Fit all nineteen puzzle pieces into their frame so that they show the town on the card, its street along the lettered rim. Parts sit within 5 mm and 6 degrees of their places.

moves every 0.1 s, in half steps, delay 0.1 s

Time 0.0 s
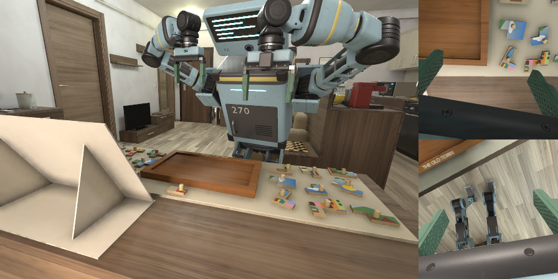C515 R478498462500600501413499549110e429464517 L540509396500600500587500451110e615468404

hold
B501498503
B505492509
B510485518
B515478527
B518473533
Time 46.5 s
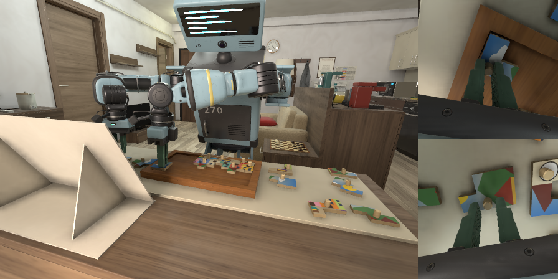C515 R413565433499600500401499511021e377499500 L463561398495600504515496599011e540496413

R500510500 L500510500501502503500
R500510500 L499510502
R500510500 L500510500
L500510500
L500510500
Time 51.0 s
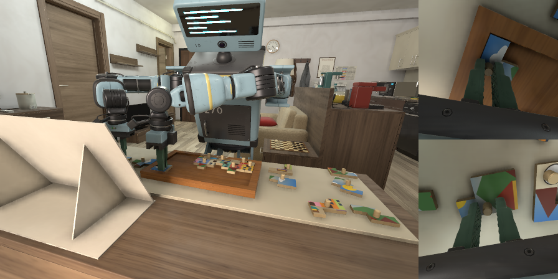C515 R413568433499600500401499511021e377500500 L463564398498600506516495599011e538498414

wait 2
L500498500
L500498500501500498500
L500498500500500496500
L499500502501498494500
L500504500
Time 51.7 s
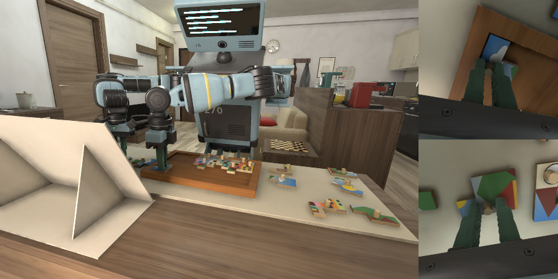C515 R413568433499600500401499511021e377500500 L463563398501600506516494599011e536497415

L500508500
L500512500
L500514500
L502518501
L498502499
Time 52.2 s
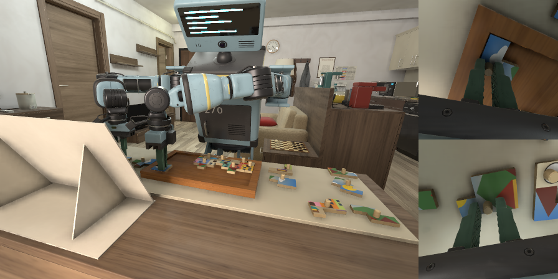C515 R414568434499600500401499511021e377500500 L463564398501600506515494599011e536498415

L499500497
hold
hold
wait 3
L502498501
L502492501
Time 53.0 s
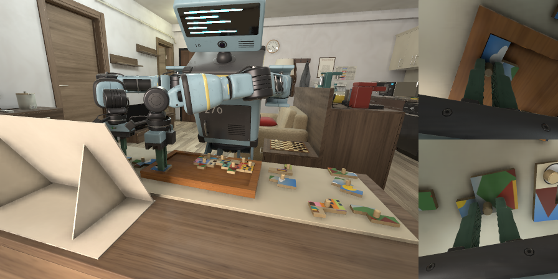C515 R413568433499600500401499511021e377500500 L463564398501600506515494599011e536498415

L500492500499500502500
L502496501500502504500
L502502501500502504500
L503506499
L500510500
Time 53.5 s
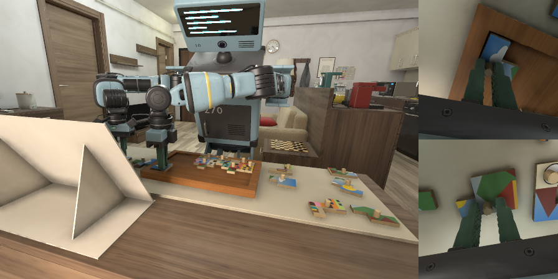C515 R413568433499600500401499511021e377500500 L464563398499600506516494598011e538497414

L500510500
L499510502
L499514502
hold
L498500499500500500500
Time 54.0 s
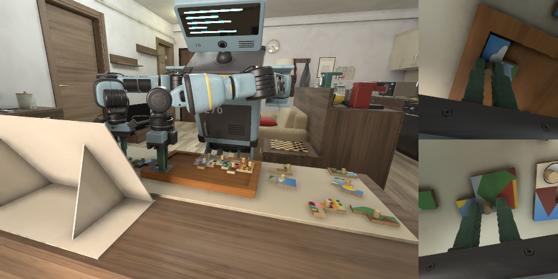C515 R414568434499600500401499511021e377500500 L464564398498600505516495599011e538498414

L500500500
hold
hold
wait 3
L500502500499500502500
L499504502496500503500
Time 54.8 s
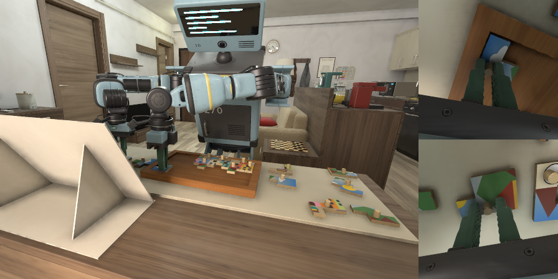C515 R413568433499600500401499511021e377500500 L464564398498600505516495599011e538497414

L497504501496500503500
hold
hold
R497500501
R496500505 L495504506 B502502500
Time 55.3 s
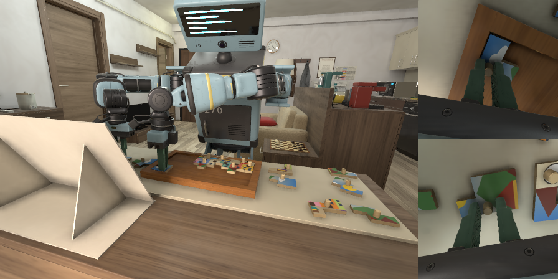C515 R413568434499600500401499511021e377500500 L464564398497600503516497599011e539497414

R491500509 L490504511 B504505500
R487500514 L486504515 B505508500
R485500517 L484504519 B506510500
R484500519 L483504521 B507511500
R485502517 L484504519 B507511500
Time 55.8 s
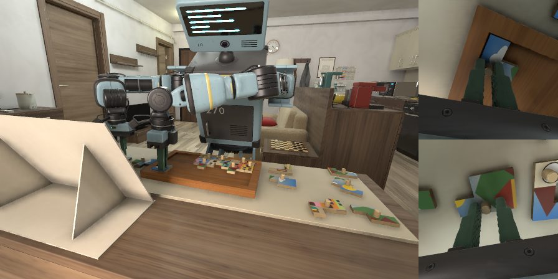C515 R413568434499600500401499511021e379500502 L463564399497600503516498599011e539497411

R486502515 L485504517 B506509500
R489500513 L489504513 B505507500
R492500507 L494504508 B503504500
hold
hold
